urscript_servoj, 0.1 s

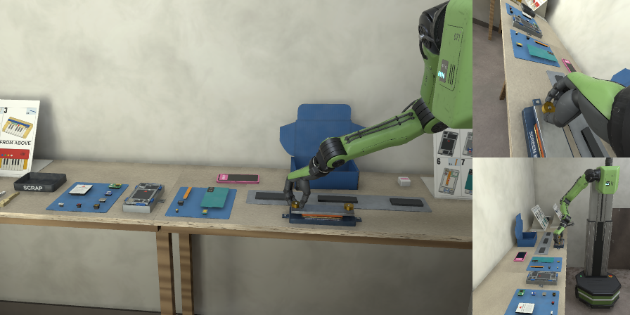R joints -24 41 96 -50 70, 343 -466 50, 3 -4 -100, 70 -71 5, 19, tips 14 30 124, 25 65 125, 5 62 125, -10 40 61. Torso joints 879. Base. Camera 483 880 675, 3 -94 -34, -100 -4 0
servoj([-0.4162, 0.7198, 1.6698, -0.8684, 1.2206])
rq_move(205)
set_thumb([0.014, 0.030, 0.124])
set_index([0.025, 0.065, 0.125])
set_middle([0.005, 0.062, 0.125])
set_ring([-0.010, 0.040, 0.061])
set_torso([0.879])
set_base([0.000, 0.000, 0.0000])

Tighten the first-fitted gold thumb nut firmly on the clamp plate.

servoj([-0.3383, 0.6734, 1.6642, -1.0750, 1.3608])
rq_move(246)
set_thumb([0.019, 0.063, 0.109])
set_index([0.022, 0.047, 0.119])
set_middle([0.005, 0.046, 0.117])
set_ring([-0.010, 0.040, 0.060])
set_base([0.000, 0.000, 0.0002])
